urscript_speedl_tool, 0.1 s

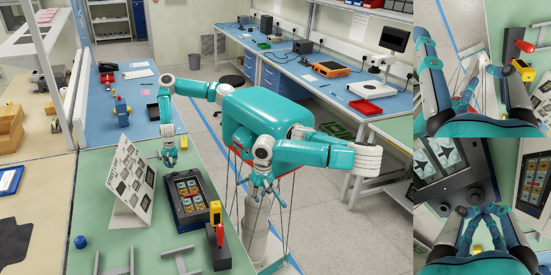R -213 964 1278, 0 100 1, -66 -1 75, 4, tips 0 -8 123, 10 0 122, 0 9 123, -7 0 123. L 174 761 811, 1 100 1, -63 1 -78, 22, tips 0 18 123, 95 0 110, 0 -18 124, -96 0 108. Base. Camera 1071, -1 53 85, 100 3 0

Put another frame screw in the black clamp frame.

speedl(in_tool([0.179, -0.159, -0.030, -0.01, -0.01, -0.85]), a=5) # right
rq_move(255) # right
set_thumb([0.000, 0.000, 0.000]) # right
set_index([0.000, 0.000, 0.000]) # right
set_middle([0.000, 0.000, 0.000]) # right
set_ring([0.000, 0.000, 0.000]) # right
speedl(in_tool([0.000, 0.003, 0.001, 0.00, 0.00, 0.00]), a=5) # left
rq_move(210) # left
set_thumb([0.000, 0.000, 0.000]) # left
set_index([0.000, 0.000, 0.000]) # left
set_middle([0.000, 0.000, 0.000]) # left
set_ring([0.000, 0.000, 0.000]) # left
set_base([0.000, 0.000, 0.00])
